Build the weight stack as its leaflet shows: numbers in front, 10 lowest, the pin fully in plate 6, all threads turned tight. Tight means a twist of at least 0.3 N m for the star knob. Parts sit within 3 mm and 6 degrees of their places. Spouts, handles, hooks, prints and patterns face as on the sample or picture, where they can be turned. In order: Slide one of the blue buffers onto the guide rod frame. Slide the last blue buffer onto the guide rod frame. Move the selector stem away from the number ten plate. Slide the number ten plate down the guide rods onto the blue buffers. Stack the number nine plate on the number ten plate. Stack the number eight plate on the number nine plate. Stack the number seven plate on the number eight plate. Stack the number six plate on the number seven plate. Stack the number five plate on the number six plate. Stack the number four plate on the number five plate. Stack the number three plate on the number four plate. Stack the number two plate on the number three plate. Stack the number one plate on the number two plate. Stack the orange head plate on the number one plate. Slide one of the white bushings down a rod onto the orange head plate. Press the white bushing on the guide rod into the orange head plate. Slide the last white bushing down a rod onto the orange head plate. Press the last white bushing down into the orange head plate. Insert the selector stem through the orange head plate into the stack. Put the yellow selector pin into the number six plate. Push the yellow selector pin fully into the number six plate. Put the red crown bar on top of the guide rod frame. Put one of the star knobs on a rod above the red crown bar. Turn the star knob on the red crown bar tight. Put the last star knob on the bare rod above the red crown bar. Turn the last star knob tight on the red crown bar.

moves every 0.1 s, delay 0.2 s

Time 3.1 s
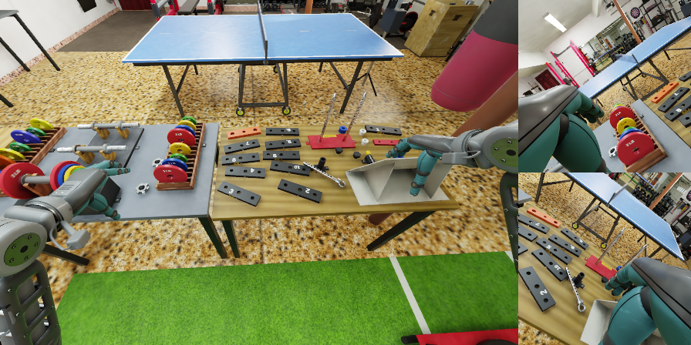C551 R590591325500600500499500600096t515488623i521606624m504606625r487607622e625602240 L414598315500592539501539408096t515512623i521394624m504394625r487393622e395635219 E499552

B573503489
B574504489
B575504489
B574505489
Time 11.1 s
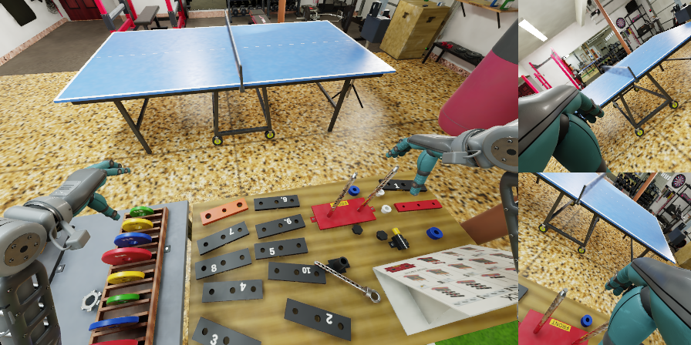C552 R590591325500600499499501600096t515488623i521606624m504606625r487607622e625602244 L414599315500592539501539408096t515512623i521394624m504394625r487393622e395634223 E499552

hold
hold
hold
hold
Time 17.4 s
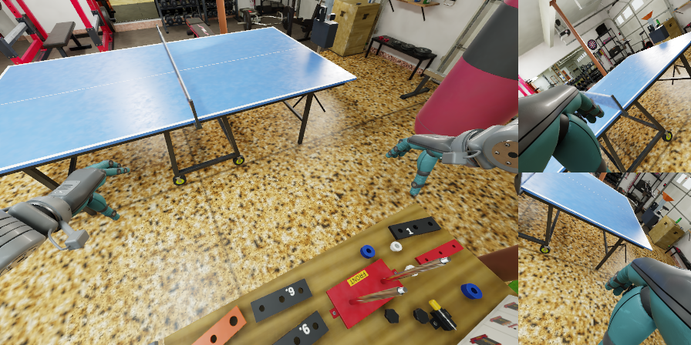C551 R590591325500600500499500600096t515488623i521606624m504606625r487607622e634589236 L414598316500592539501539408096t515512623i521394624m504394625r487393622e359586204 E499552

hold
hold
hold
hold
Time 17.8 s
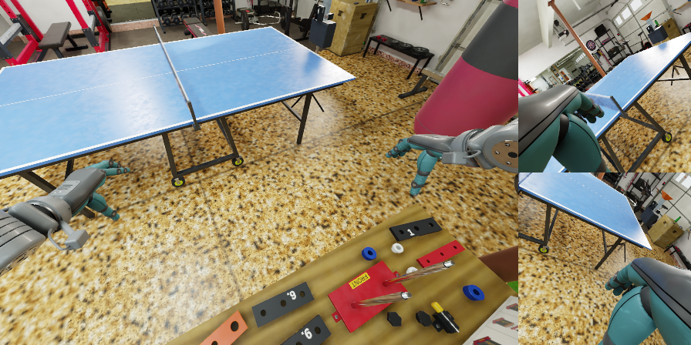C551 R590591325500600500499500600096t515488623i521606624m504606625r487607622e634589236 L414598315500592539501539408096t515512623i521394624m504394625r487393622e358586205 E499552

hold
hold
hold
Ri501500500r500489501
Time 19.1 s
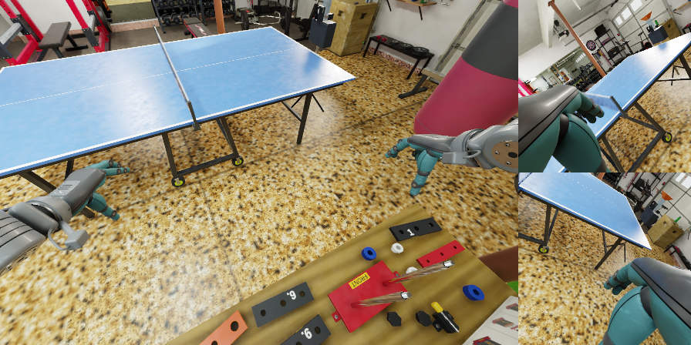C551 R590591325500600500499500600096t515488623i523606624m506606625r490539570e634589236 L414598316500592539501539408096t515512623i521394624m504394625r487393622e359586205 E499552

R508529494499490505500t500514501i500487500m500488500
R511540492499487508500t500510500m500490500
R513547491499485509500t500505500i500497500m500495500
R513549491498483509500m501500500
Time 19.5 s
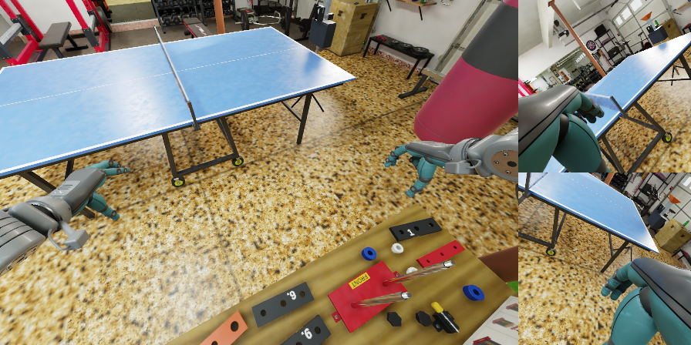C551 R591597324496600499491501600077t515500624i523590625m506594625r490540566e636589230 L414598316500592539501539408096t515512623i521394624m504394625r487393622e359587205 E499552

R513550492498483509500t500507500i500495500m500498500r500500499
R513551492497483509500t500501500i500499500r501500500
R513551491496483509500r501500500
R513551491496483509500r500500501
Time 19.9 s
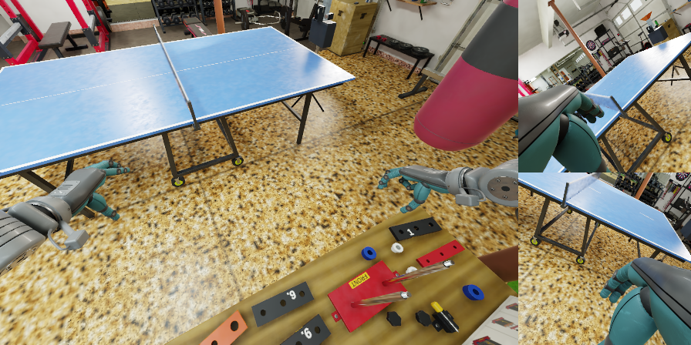C551 R596617320484599494469500595066t515507624i523586625m507590625r490540566e640586217 L414598316500592539501539408096t515512623i521394624m504394625r487393622e359587205 E499552

R513552492495483508500r499500500
R513552492495483507500
R512550492495483507500
R512551492494483507500
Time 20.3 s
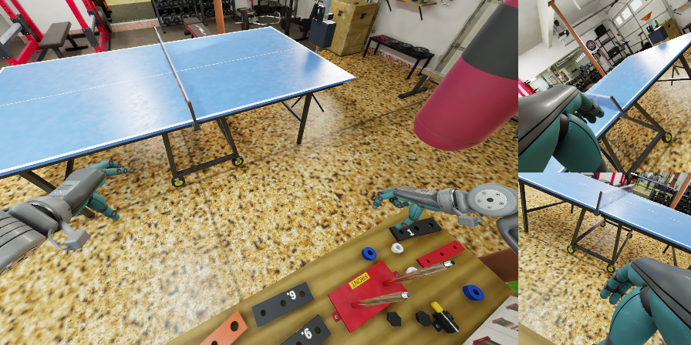C551 R601638316474595484447500585065t515507624i524586625m506587625r490540566e638596216 L414598315500592539501539408096t515512623i521394624m504394625r487393622e359586205 E499552

R511550492493483506500
R511548493493483506500
R509540494495486504500
R507530496496490503500
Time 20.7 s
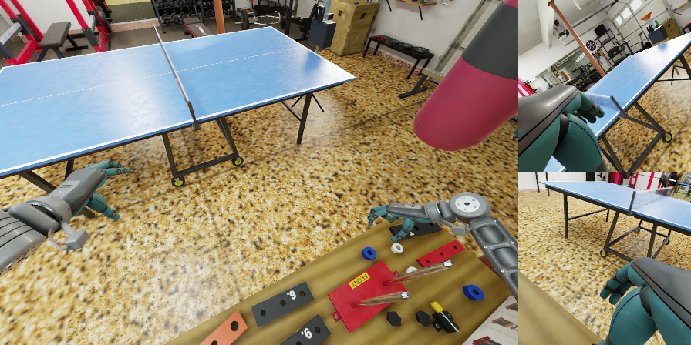C551 R605658312470590470429500570065t515507624i524586625m506587625r490540566e630608224 L414598315500592539501539408096t515512623i521394624m504394625r487393622e359586205 E499552

R505518497497494501500
R503508499
hold
hold
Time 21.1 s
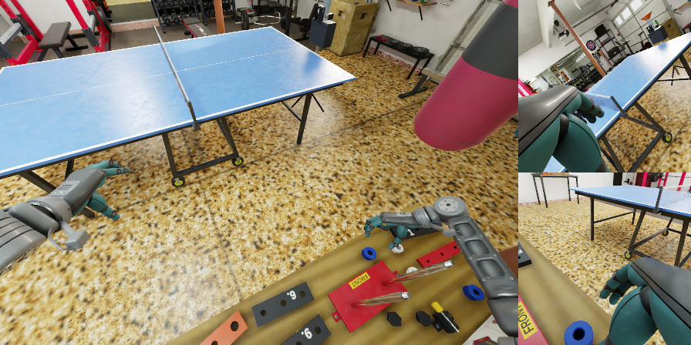C551 R608671310471586459419500558065t515507624i524586625m506587625r490540566e623613234 L414598316500592539501539408096t515512623i521394624m504394625r487393622e359586205 E499552

R499501499t500501500i500499500m500499500
R496510495t500503500i500498500
R493520490t500509500i500496500m500496499r500500498
R491525487t500503500i500499500m500499500r501500500
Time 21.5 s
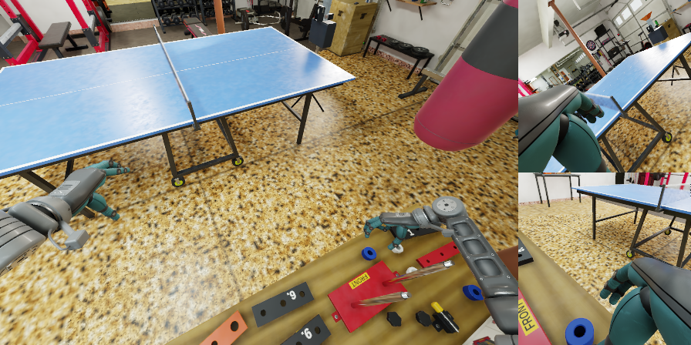C551 R608672309471586459418500558064t515507624i524586625m506587625r490540566e623613234 L414598316500592539501539408096t515512623i521394624m504394625r487393622e359586205 E499552

R491524488t500508500i500495500m500495500r500500499
R493520491t500499500i500499500m500498500r500500501
R494516493
R497510495
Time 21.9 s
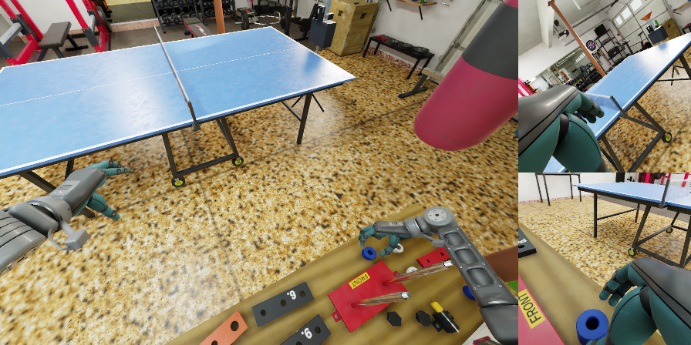C551 R605681305471586459418500558053t515514624i523582625m506583625r490540565e622616230 L414598315500592539501539408096t515512623i521394624m504394625r487393622e359586205 E499552

R499506497500499500500
hold
hold
hold
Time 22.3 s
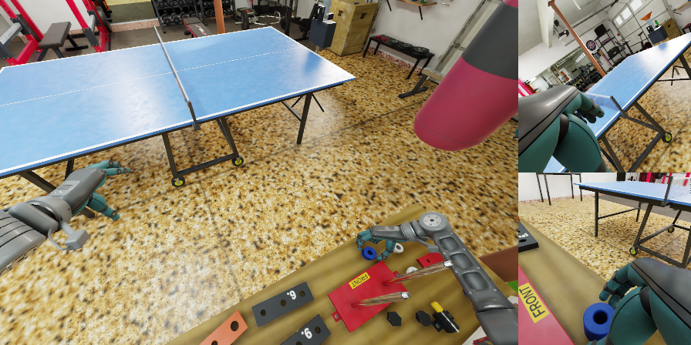C551 R604685303471586459418500557055t515512624i524582625m506582625r490540566e621618229 L414598315500592539501539408096t515512623i521394624m504394625r487393622e359586205 E499552

Rt500505500i500495500m500495500
hold
Ri500495500
Rt500504500i500495500m500496500
Rt500504500i500495500m500496500
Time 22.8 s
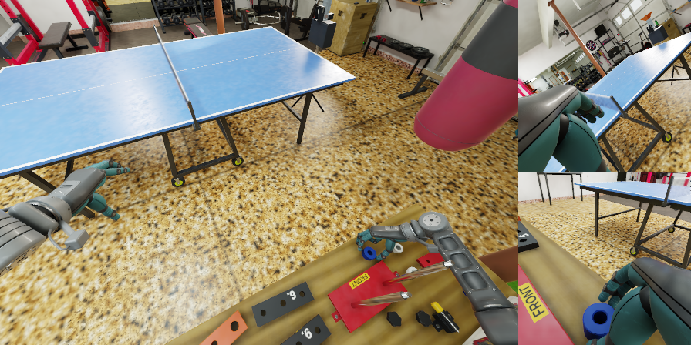C551 R604685303472586459418500557051t515514624i524580625m506580625r490540566e621618229 L414598316500592539501539408096t515512623i521394624m504394625r487393622e359586205 E499552

Rt500504500i500495500m500496500
Rt500499500i500501500m500496500
Ri500501500m500496500
Rt500504500i500498500m500499500
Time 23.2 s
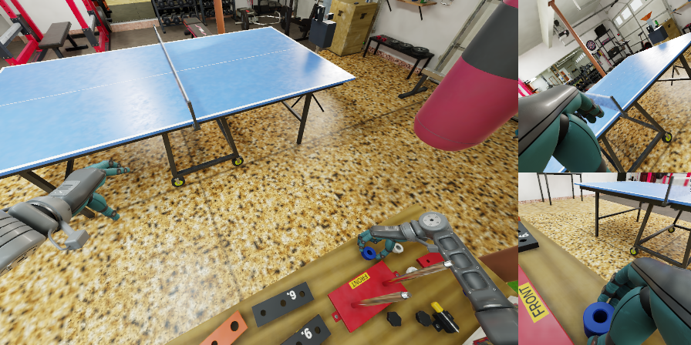C551 R604685303472586459418500557041t515518625i524574625m506575625r490540566e621618229 L414598316500592539501539408096t515512623i521394624m504394625r487393622e359586205 E499552

Rt501513498i500494499m500498499r500500498
Rt501519496i499491498m500495498r500500497
Rt501516497
Ri499491498m500492498r500500497
Ri499491499r500500497
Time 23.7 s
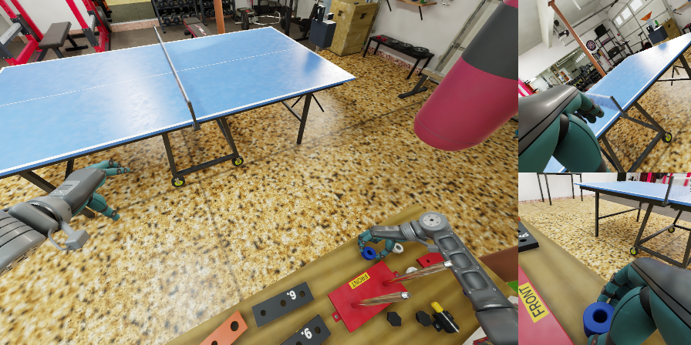C551 R604685303472587459418500557039t515520624i524574625m506573625r490540564e621618229 L414598316500592539501539408096t515512623i521394624m504394625r487393622e359586205 E499552

Rt501515497
Rt501516497r500501497
Ri499491498
R499494500t501517497r500501497
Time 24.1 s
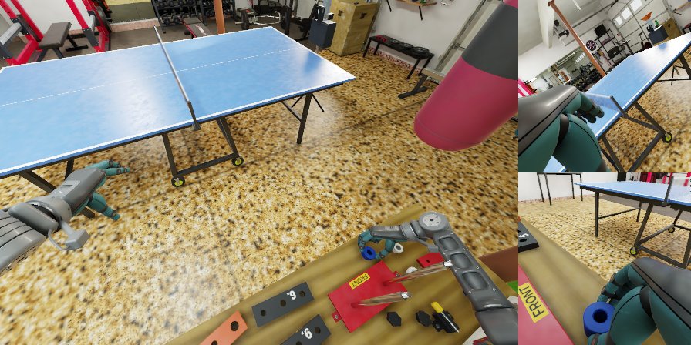C551 R604685303472587459418500557038t515520624i524573626m506573625r490540560e621618229 L414598316500592539501539408096t515512623i521394624m504394625r487393622e359586205 E499552

R499483500t501517496i499490498m500492498
R501469499500499500500r500501498
R501457498500498500500
R501449497500496500500e518479492
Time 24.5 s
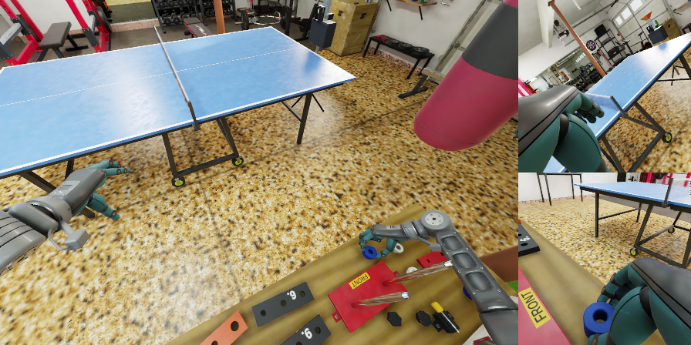C551 R604681303472587459418500557038t515520624i524573625m506573625r490541557e622617228 L414598316500592539501539408096t515512623i521394624m504394625r487393622e359586205 E499552

R500446495500494500500
R501444494500492501500
R501445493500491501500
R501445493500491501500
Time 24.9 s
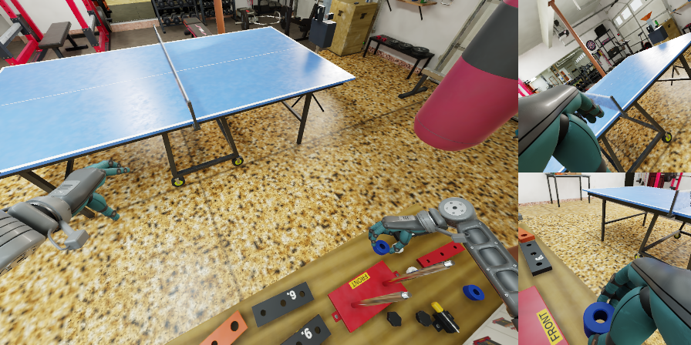C551 R604660301475587457414501552038t515520624i524573625m506573625r490542556e629610225 L414598316500592539501539408096t515512623i521394624m504394625r487393622e358586205 E499552

R500446493499490500500
R500445493499490500500
R500445493500491500500e506481506
R501445492500491500500e509473506
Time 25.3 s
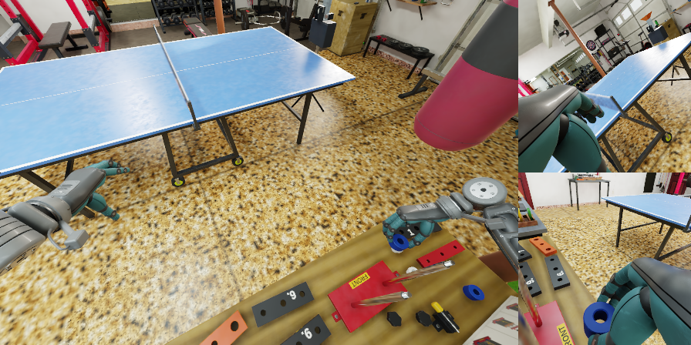C551 R604638298480587454408500540038t515520624i524573625m506573625r490542556e633602225 L414598316500592539501539408096t515512623i521394624m504394625r487393622e358586205 E499552

R501446492499491500500e509469507
R501446491499490501500e507470507
R501446490500490501500e505474506
R503455481500490500500e508472495
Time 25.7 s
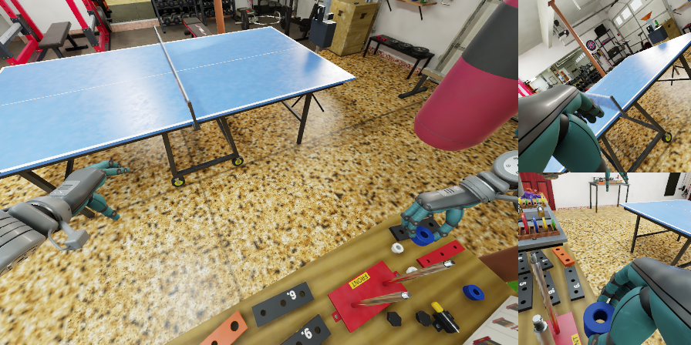C551 R605615295487587452404501528038t515520624i524573625m506573625r490542556e636592227 L414598315500592539501539408096t515512623i521394624m504394625r487393622e358586205 E499552

R505470467500490500500e512471479
R506486461499491500500
R505499466499493500500
R503508479
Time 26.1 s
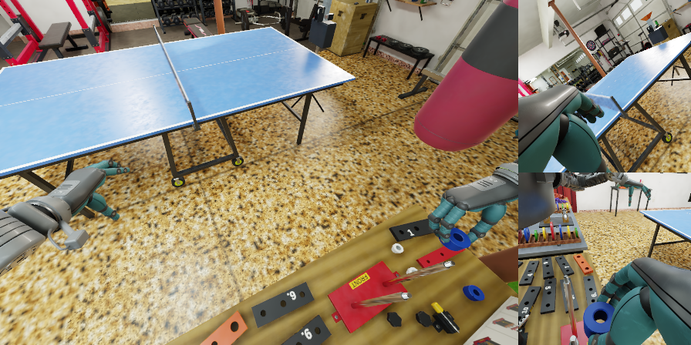C551 R606600285493587451401500513038t515520624i524573625m506573625r490542556e640581225 L414598316500592539501539408096t515512623i521394624m504394625r487393622e358587204 E499552

R501515491t502518496r500501499
R500515498
hold
R500502500
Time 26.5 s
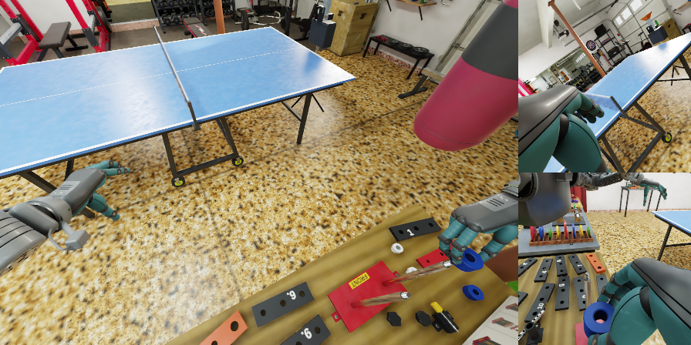C551 R608602278496587450400500509038t515520624i524573625m506573625r490542556e642573216 L414598316500592539501539408096t515512623i521394624m504394625r487393622e359587205 E499552

hold
hold
R500501501
R501503501500500501500
R501505501
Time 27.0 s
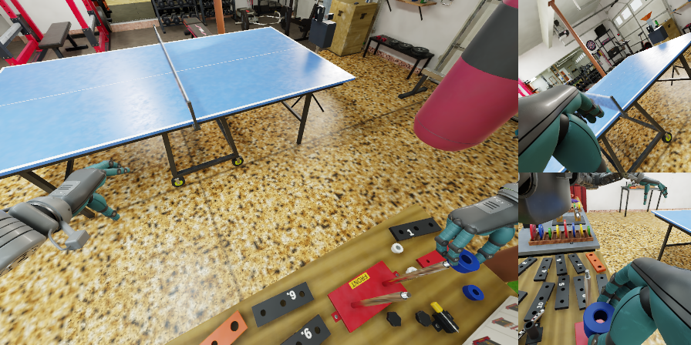C551 R608605278496587450400500509038t515520624i524573625m506573625r490543555e643573215 L414598316500592539501539408096t515512623i521394624m504394625r487393622e359587205 E499552

R501506500
R500506500
R500506500
R501506500500500501500
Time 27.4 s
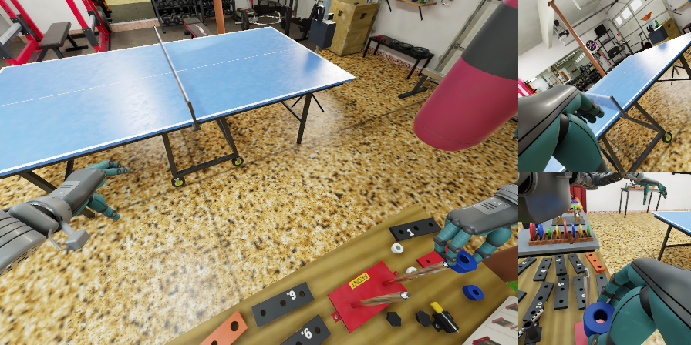C551 R608606278495587450400499509038t515520624i524573625m506573625r490543555e643573215 L414598316500592539501539408096t515512623i521394624m504394625r487393622e359587205 E499552

R501506501
R501506501
R500506501
R500506500
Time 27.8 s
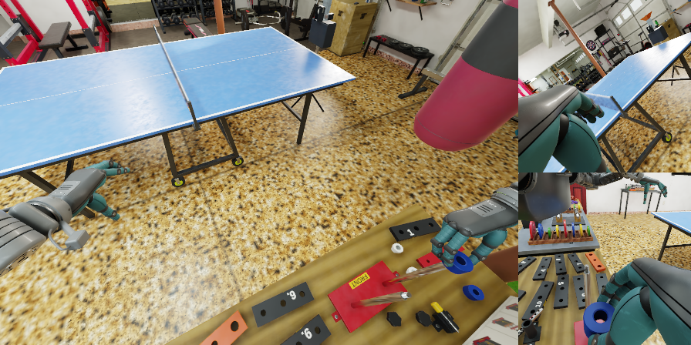C551 R608609278494586450400498509038t515520624i524573625m506573625r490543555e643574215 L414598316500592539501539408096t515512623i521394624m504394625r487393622e359587205 E499552

R500506500
R500506500
R500506500
R500506500
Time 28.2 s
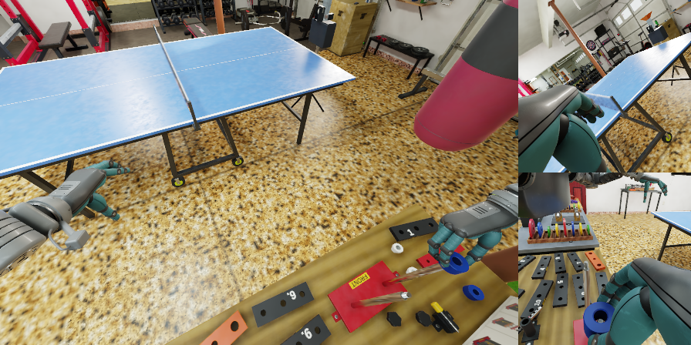C551 R608611278494587450400498509038t515520624i524573625m506573625r490543555e643574215 L414598316500592539501539408096t515512623i521394624m504394625r487393622e359587205 E499552

R500506500
R500505500
Rt503518496
hold
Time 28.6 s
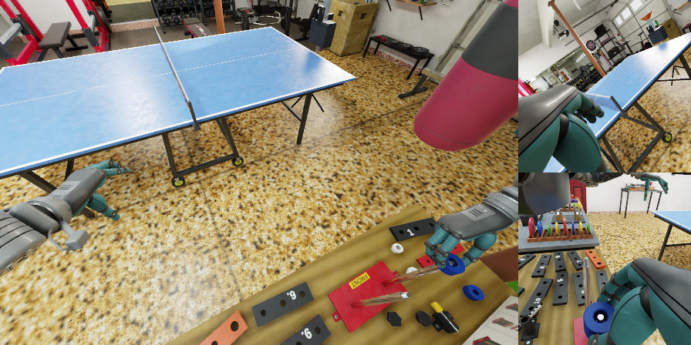C551 R608614278494586450400498509038t515520624i524573625m506573625r490543555e643574215 L414598316500592539501539408096t515512623i521394624m504394625r487393622e359587205 E499552

hold
R500511500
R500525500
R500541500
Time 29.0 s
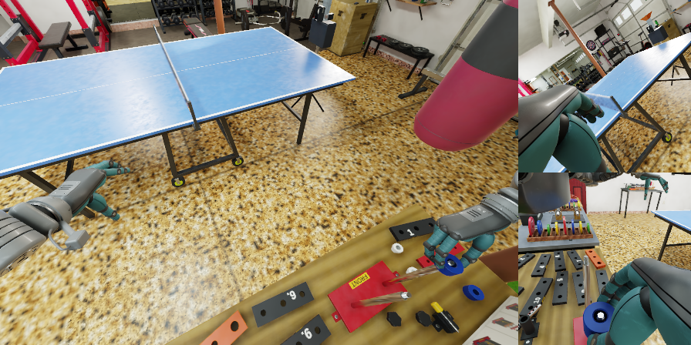C551 R608615278494586450400498509038t516520624i524573625m506572625r490543555e642574215 L414598316500592539501539408096t515512623i521394624m504394625r487393622e359587205 E499552

R500550500
R500556500
R500557500t501518496
R500557500
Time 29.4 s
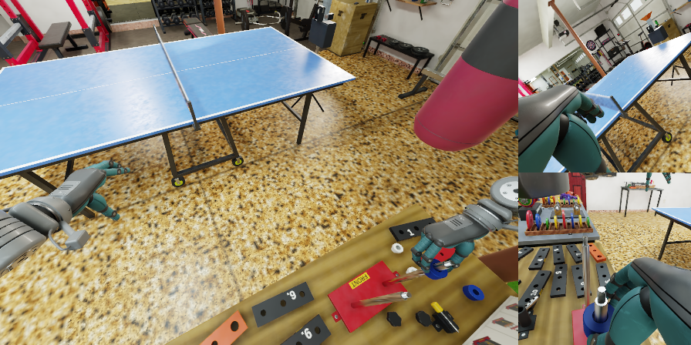C551 R608626278494586450400498509038t516520624i524573625m506572625r490543555e642578216 L414598316500592539501539408096t515512623i521394624m504394625r487393622e359587205 E499552

R500557500
R500557501
R499557501
R499554500e489525510
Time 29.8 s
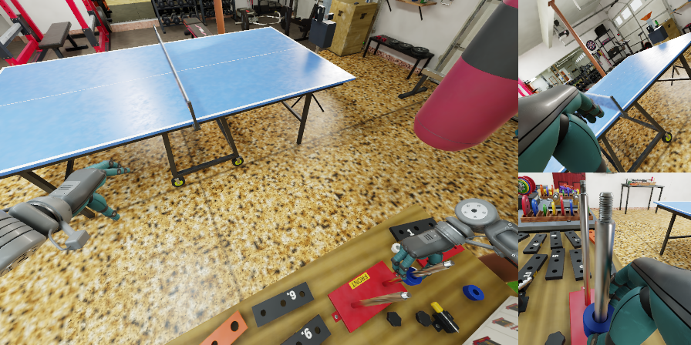C551 R608649278494586450400498509038t516520624i524573625m506572625r490543555e640588219 L414598316500592539501539408096t515512623i521394624m504394625r487393622e359587205 E499552

R500548500
R501536500
R500526500
R500516500t500517496
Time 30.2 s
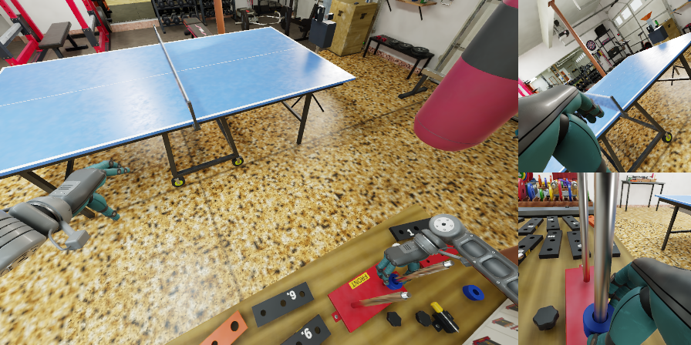C551 R608674278494586450400498509038t516520624i524573625m506572625r490543555e635599223 L414598316500592539501539408096t515512623i521394624m504394625r487393622e359587205 E499552

R500510501
R500505501
R500502500
hold
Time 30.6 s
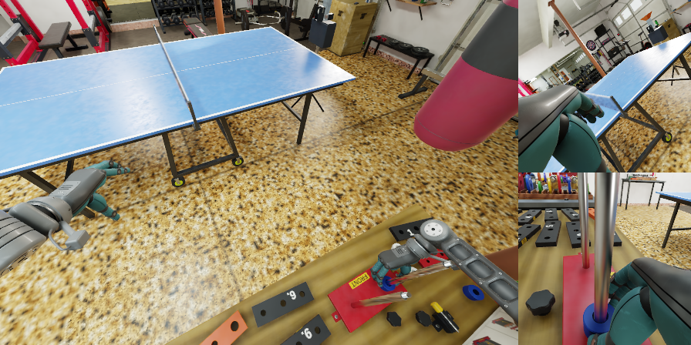C551 R608682278494586450400498509038t515520624i524573625m506572625r490543555e633604224 L414598316500592539501539408096t515512623i521394624m504394625r487393622e359587205 E499552

hold
E494501
E475505
E447510
E414517
